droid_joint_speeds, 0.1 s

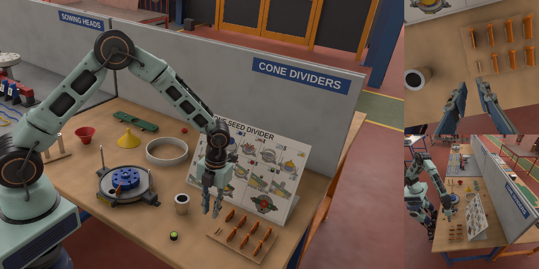R joints 26 41 -20 99 18 44 -58, 409 -341 963, -2 0 -100, 6 -100 0, 23. Torso joints 449. Base. Camera -275 -724 1714, 72 46 -52, 56 -83 5

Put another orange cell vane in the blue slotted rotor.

[0.41, 0.48, 0.09, -0.72, 0.11, 0.28, -0.12, 0.83, 0.000, 0.000, 0.000, 0.00]
